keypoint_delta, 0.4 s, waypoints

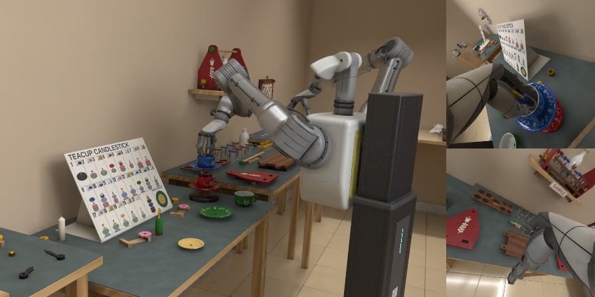R 365 239 2115, 0 100 0, -76 0 65, 104, tips 9 -10 133, 25 112 135, 7 113 135, -11 113 131. L -51 374 1853, 0 100 0, 66 0 76, 28, tips 15 -28 134, 26 -72 135, 7 -73 135, -11 -43 71. Base. Camera 570, 1 19 98, 100 -5 0

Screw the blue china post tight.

R500500500499500500499500500 L499500501488499476511499522t500498500i500507500m500508500r500500499 B500500500
